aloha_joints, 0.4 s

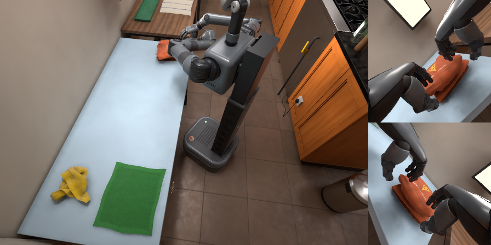R joints 3 75 -9 113 109 -41 -50, 541 -289 886, 27 24 -93, 51 79 35, 43, tips 16 17 124, 26 77 125, 6 77 125, -15 77 121. L joints 86 -6 -94 84 42 -113 127, 463 -188 891, 28 23 -93, -88 -34 -34, 43, tips 16 -17 124, 26 -76 125, 6 -77 125, -15 -77 121. Torso joints 614. Base. Camera -284 856 1841, 31 -44 -84, -79 -61 2
[1.509, -0.102, -1.641, 1.472, 0.733, -1.976, 2.214, 0.45, 0.016, -0.017, 0.124, 0.026, -0.076, 0.125, 0.006, -0.077, 0.125, -0.015, -0.077, 0.121, 0.045, 1.308, -0.165, 1.971, 1.898, -0.707, -0.869, 0.45, 0.016, 0.017, 0.124, 0.026, 0.077, 0.125, 0.006, 0.077, 0.125, -0.015, 0.077, 0.121, 0.614, 0.000, 0.000, 0.000]

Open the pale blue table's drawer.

[1.623, 0.001, -1.571, 1.602, 0.910, -1.924, 2.260, 0.48, 0.016, -0.016, 0.124, 0.026, -0.078, 0.125, 0.006, -0.078, 0.125, -0.015, -0.078, 0.121, 0.150, 1.412, -0.197, 1.991, 1.871, -0.803, -0.703, 0.47, 0.016, 0.017, 0.124, 0.026, 0.077, 0.125, 0.006, 0.078, 0.125, -0.015, 0.078, 0.121, 0.615, 0.000, 0.000, 0.000]
